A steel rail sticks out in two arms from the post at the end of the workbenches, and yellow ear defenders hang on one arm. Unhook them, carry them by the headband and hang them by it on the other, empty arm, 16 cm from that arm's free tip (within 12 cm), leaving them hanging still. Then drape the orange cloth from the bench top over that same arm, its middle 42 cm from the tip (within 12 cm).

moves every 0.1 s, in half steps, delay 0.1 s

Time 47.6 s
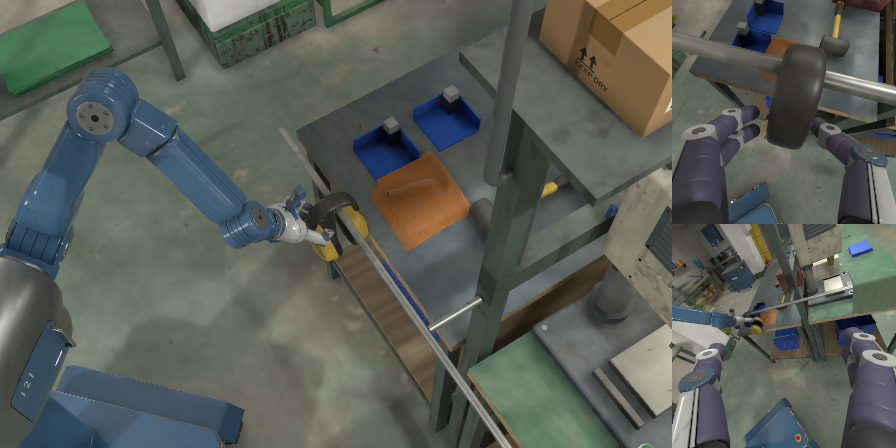C559 R437770297558543569560535428126t500425646i512574647m488574647e320736280 L465847448547576545569500427054t500536645i512465647m488465647e384744450

L435514472502506499500
L437530489506510502500
L439554517509512505500
L443574540513512506500
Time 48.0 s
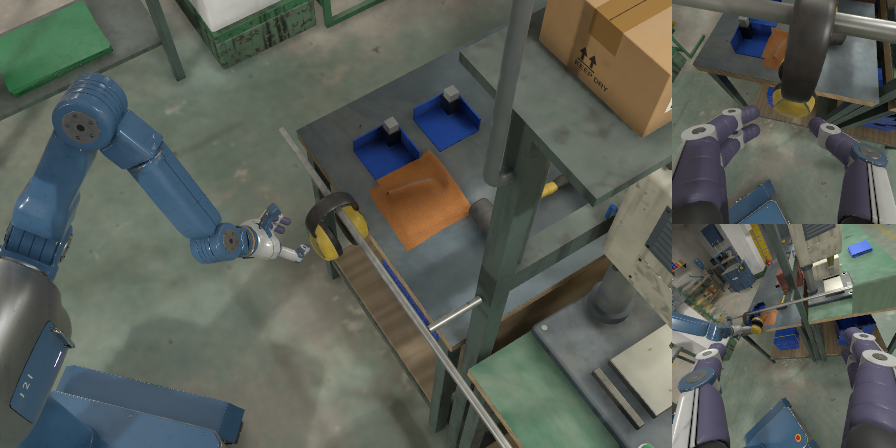C559 R437770296558543569560535428126t500425646i512574647m488574647e320736280 L453855446550574545563505422054t500536645i512465647m488465647e383743448

L454588560518512503500
L471590569521512500500
L489590576520512495500
L510582577519514491500
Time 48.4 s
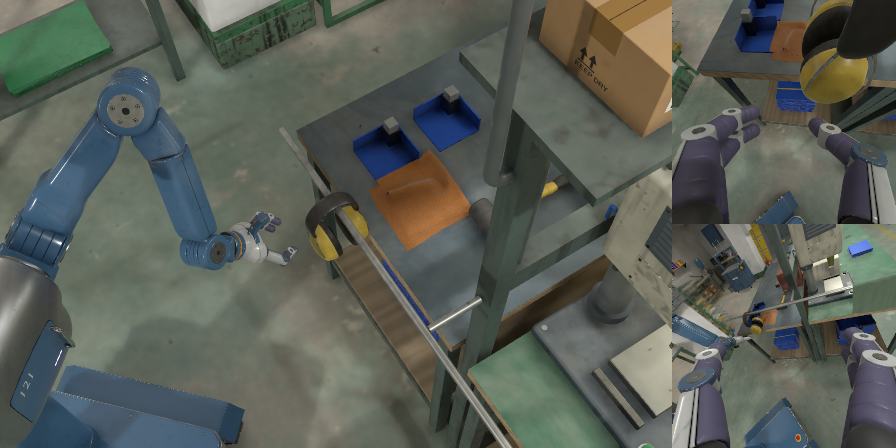C559 R437770297557543569560535428126t500425646i512574647m488574647e320736280 L449873458555567550556514418054t500536645i512465647m488465647e393763468

L530574581518514486500
L547564579517514484500
L562554577515514483500
L571546573512516485500
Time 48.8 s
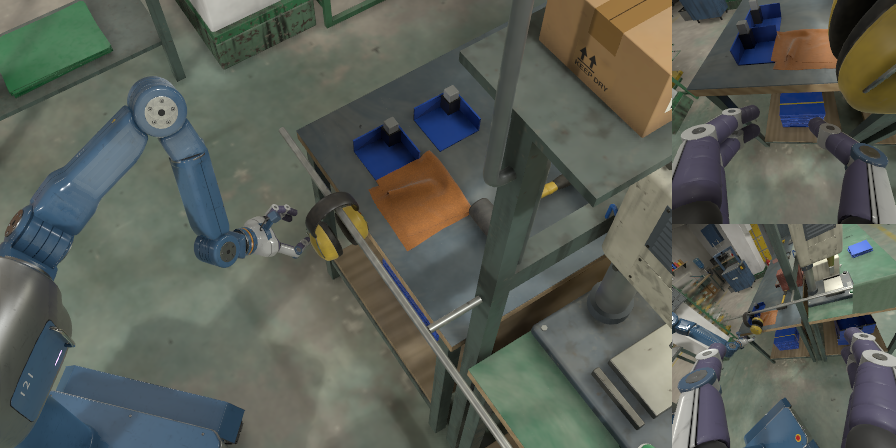C559 R437770297558543569560535428126t500425646i512574647m488574647e320736280 L459886471565556551551517416054t500536645i512465647m488465647e397782478

L578538569511518484500
L582532564508516486500
L589526560506516487500
L595518555505516489500
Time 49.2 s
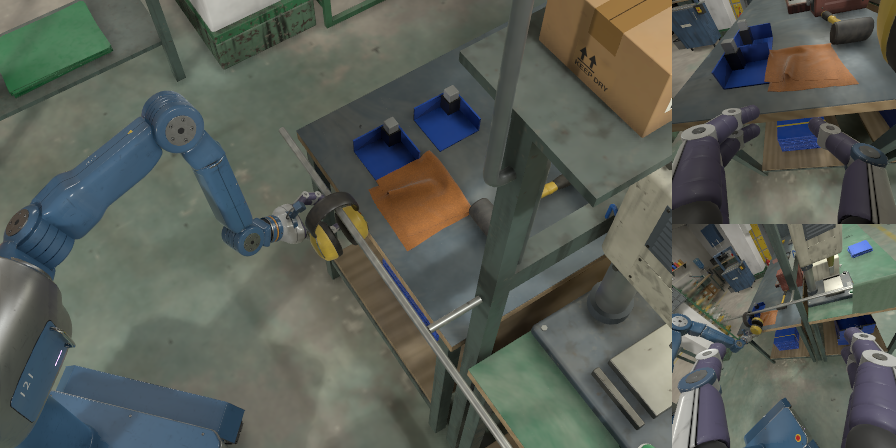C559 R437770297558543569560535428126t500425646i512574647m488574647e320736280 L476894485576546546543518412054t500536645i512465647m488465647e402791475

L595510545505512491500
L590504535502510492500
L573498520502506494500
L551492510
